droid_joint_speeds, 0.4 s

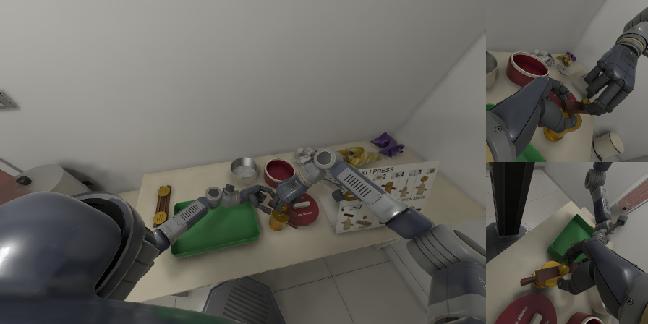R joints 24 64 -83 72 100 -84 -84, 428 -27 182, 0 -1 -100, -63 77 0, 39, tips 15 20 124, 24 74 125, 6 74 125, -10 41 66, -21 39 60. L joints 85 24 -107 83 108 -42 -16, 434 26 152, -15 -94 -30, -99 16 0, 39, tips 15 -20 124, 24 -74 125, 6 -74 125, -10 -40 66, -22 -39 60. Torso joints 702. Base. Head 20 49. Camera 107 27 761, 62 23 -75, 35 -94 0

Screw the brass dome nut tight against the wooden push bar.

[-0.77, 0.29, -0.15, -0.73, 0.05, -0.86, -1.71, 0.59, 0.000, 0.000, 0.000, 0.000, 0.000, 0.000, 0.000, 0.000, 0.000, 0.000, 0.000, 0.000, 0.000, 0.000, 0.000, 0.00, 0.00, -0.01, 0.01, 0.00, 0.00, 0.00, 0.58, 0.000, 0.000, 0.000, 0.000, 0.000, 0.000, 0.000, 0.000, 0.000, 0.000, 0.000, 0.000, 0.000, 0.000, 0.000, -0.001, 0.000, 0.000, 0.000, 0.00, 0.00]
